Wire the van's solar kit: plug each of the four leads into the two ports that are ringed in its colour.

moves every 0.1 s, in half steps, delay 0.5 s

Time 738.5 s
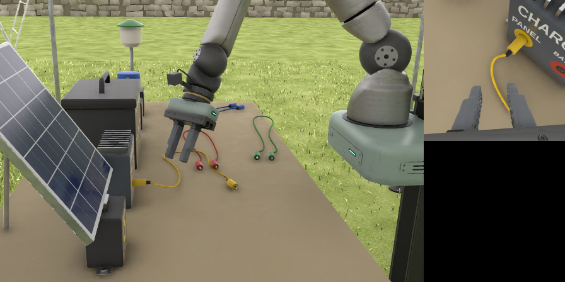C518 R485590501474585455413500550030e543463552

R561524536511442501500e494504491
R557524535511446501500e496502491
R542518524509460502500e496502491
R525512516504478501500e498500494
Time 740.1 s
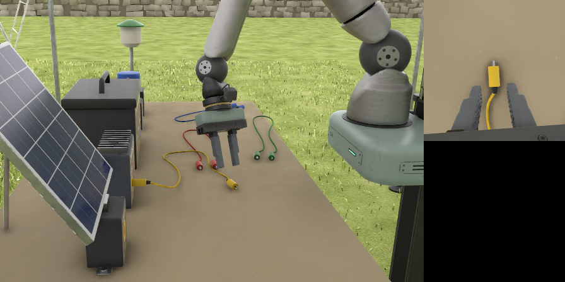C518 R513602516519591462410500457030e538467550

R501508498
hold
hold
R500500500500500500470
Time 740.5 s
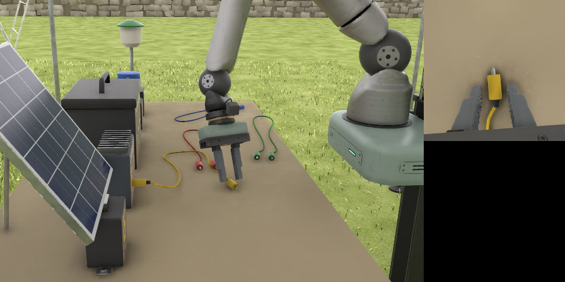C518 R514609513518590461409500458030e534472551

hold
hold
hold
hold
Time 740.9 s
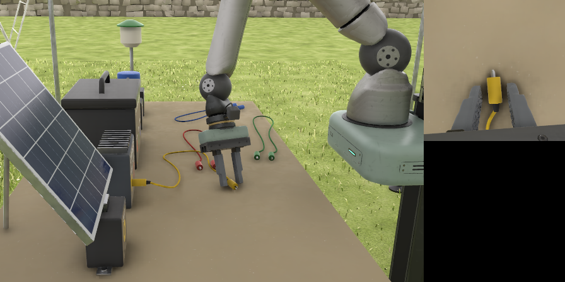C518 R515610513518590461409500458030e533472551

hold
R498484499500506500500
R494464500500512500500
R490436501500520500500
R485412498500528500500
R480398495500534500500e583430476
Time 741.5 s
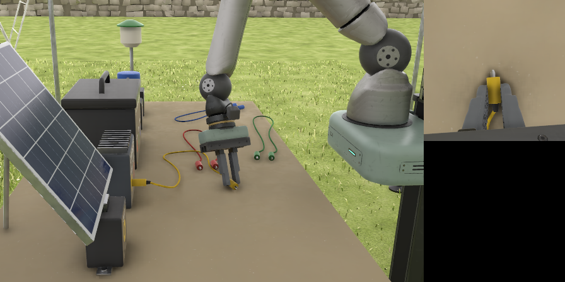C518 R515610513518590461409500458014e533472551

R473398491498540499500e584438472
R459406480494550500500
R446422467490558501500
R436448455488562501500
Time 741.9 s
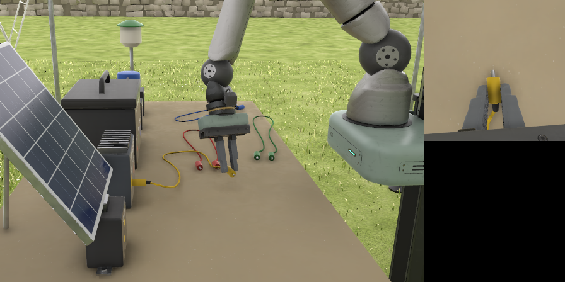C518 R512596512512591459404500472014e544462550

R430472446486564504500
R435490432489566505500
R444504420493564504500
R460520411499560502500
